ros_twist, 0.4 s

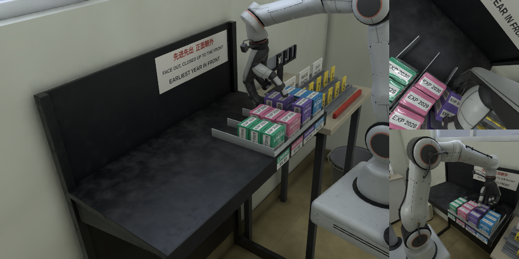R 504 -50 83, -61 -20 -76, 78 1 -63, 82, tips 21 15 177, 34 118 178, 9 118 178, -14 58 94, -30 56 84. Base. Camera -262 942 651, 68 -55 -48, -66 -75 -8

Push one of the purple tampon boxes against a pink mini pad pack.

twist: {linear: {x: -0.058, y: -0.010, z: 0.001}, angular: {x: -0.01, y: 0.01, z: 0.00}}
gripper: {position: 0.082}
thumb: {thumb_x: 0.000, thumb_y: 0.000, thumb_z: 0.000}
index: {index_x: 0.000, index_y: 0.000, index_z: 0.000}
middle: {middle_x: 0.000, middle_y: 0.000, middle_z: 0.000}
ring: {ring_x: 0.000, ring_y: 0.000, ring_z: 0.000}
little: {little_x: 0.000, little_y: 0.000, little_z: 0.000}
cmd_vel: {linear: {x: 0.000, y: 0.000}, angular: {z: 0.000}}
